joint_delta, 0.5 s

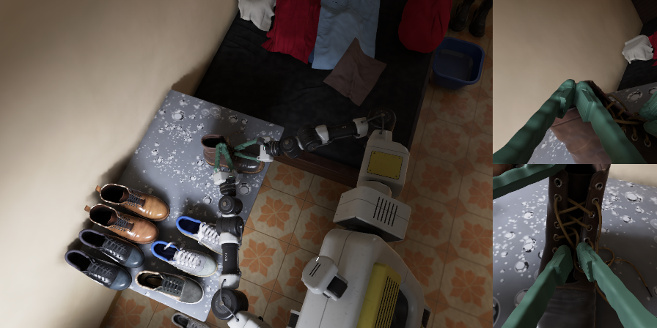R joints 56 83 -25 125 -21 -26 76, 678 -431 99, 88 20 -44, 32 -92 23, 7. L joints 109 -17 -83 57 9 -12 -160, 729 -389 192, 53 -85 5, -59 -40 -70, 0. Torso joints 209. Camera 352 135 1540, 17 -34 -93, -93 -38 -4

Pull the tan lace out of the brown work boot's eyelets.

R501496500498498499497493 L498501498496497500500501
